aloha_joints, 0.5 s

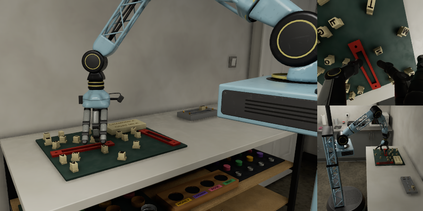R joints 1 51 25 102 -31 35 -97, 686 209 73, -4 3 -100, -75 66 5, 37, tips 0 -31 176, 30 124 157, 0 29 178, -30 125 157. Torso joints 666. Base. Camera -106 765 395, 64 -74 -21, -75 -66 2
[0.024, 0.896, 0.442, 1.780, -0.537, 0.618, -1.699, 0.24, 0.000, -0.031, 0.176, 0.030, 0.124, 0.157, 0.000, 0.029, 0.178, -0.030, 0.125, 0.157, 0.666, 0.000, 0.000, 0.000]

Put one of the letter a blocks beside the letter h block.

[-0.131, 0.984, 0.520, 1.633, -0.613, 0.727, -1.910, 0.24, 0.000, -0.032, 0.176, 0.030, 0.124, 0.157, 0.000, 0.029, 0.178, -0.030, 0.124, 0.157, 0.665, 0.000, 0.000, 0.000]
